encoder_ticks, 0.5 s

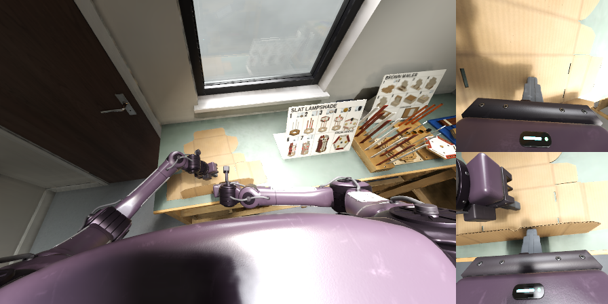R joints 26 32 -85 104 1 -71 84, 376 -30 68, 48 1 -88, 3 -100 0, 0. L joints 25 19 -48 69 -51 -33 95, 460 14 17, 10 -41 -91, 0 -91 41, 0. Torso joints 912. Base. Head -8 58. Camera 124 -8 788, 52 -7 -85, -14 -99 0
2346,2417,1076,3233,2063,1242,3001,0,2331,2260,1498,2836,1464,1678,3128,0,912,0,0,2048,1957,2709

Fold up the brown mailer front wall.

2206,2530,1190,3362,2164,1237,3160,39,2297,2356,1601,3070,1279,1623,3332,40,912,0,0,2048,1956,2708
